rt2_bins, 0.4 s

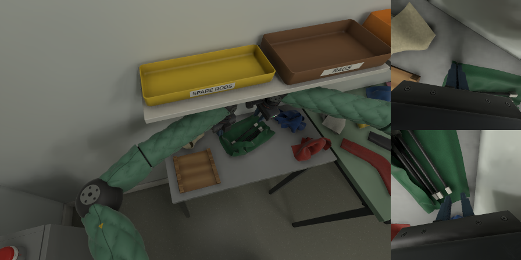R 843 -160 54, 15 1 -99, 97 21 15, 23. L 822 26 13, 0 1 -100, 29 -96 0, 2. Base. Camera 417 211 748, 52 -9 -85, -21 -98 -3

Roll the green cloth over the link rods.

0 127 127 128 138 114 91 195 128 128 128 128 128 128 255 128 128 128
